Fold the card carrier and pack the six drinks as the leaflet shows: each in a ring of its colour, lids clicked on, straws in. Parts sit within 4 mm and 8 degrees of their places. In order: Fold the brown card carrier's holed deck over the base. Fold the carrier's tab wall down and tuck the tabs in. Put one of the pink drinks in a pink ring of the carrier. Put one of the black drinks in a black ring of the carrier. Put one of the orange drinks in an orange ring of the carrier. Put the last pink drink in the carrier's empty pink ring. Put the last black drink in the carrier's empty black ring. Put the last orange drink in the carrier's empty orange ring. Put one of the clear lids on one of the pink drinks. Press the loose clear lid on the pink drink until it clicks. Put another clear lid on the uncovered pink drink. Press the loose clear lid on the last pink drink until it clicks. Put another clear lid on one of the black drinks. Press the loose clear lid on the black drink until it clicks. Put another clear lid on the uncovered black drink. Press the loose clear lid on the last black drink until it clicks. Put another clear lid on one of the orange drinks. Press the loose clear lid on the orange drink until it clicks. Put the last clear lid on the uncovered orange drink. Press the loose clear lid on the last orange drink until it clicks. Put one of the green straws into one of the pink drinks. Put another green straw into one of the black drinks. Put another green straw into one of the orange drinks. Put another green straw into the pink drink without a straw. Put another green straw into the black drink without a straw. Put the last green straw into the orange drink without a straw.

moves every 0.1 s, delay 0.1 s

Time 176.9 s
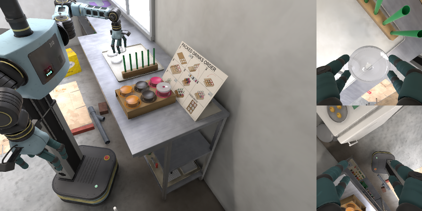C545 R415628320500600500400500506084t518450632i519550631m481550631r481450631e348606305 L436655547501600500469500405076t519546631i519453631m481452631r481547631e362597555

L548486451
L550494448
L550497447
L550499447
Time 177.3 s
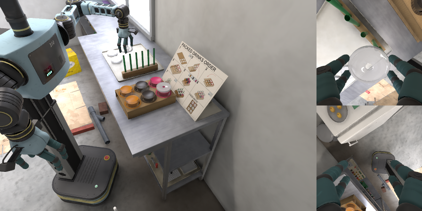C545 R415628320500600500400500505084t518450632i519550631m481550631r481450631e348606305 L451650532500600500469500405076t519546631i519453631m481452631r481547631e382598558

L550499446
L550500446
L550499446
L550500447
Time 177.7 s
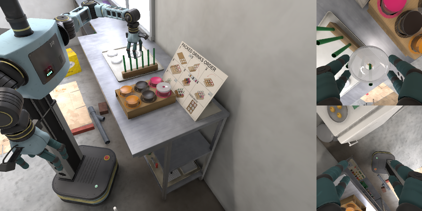C545 R415628320500600500400500505084t518450632i519550631m481550631r481450631e348606305 L467650516499600500469500405076t519546631i519453631m481452631r481547631e404600553

L550501447500500499500
L548504448
L543515454
L535527463
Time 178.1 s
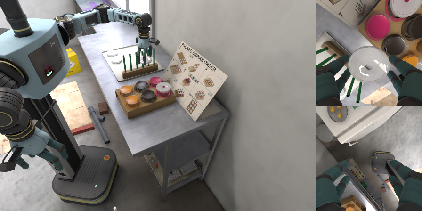C545 R415628320500600500400500505084t518450632i519550631m481550631r481450631e348606305 L483651499499600500469500405076t519546631i519453631m481452631r481547631e423603542

L523533476
L512531488
L504521496
hold
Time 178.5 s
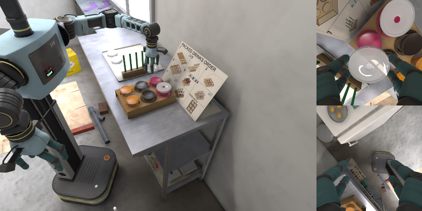C545 R415628320500600501400500505084t518450632i519550631m481550631r481450631e347606305 L490660491499600500470500405076t519546631i519453631m481452631r481547631e429606536

hold
hold
hold
hold
